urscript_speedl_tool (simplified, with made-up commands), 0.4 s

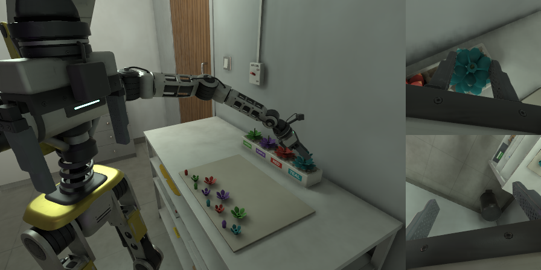R -152 133 247, 0 100 0, 38 0 92, 110. L 402 460 792, 70 70 -14, -20 0 -98, 49. Base. Camera 583, -2 41 91, 100 5 0

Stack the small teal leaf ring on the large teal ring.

right: speedl(in_tool([0.000, 0.000, 0.000, 0.00, 0.00, 0.00]), a=5)
right: rq_move(0)
left: speedl(in_tool([-0.021, 0.000, 0.021, 0.00, 0.00, 0.00]), a=5)
left: rq_move(153)
set_base([0.000, 0.000, 0.000])
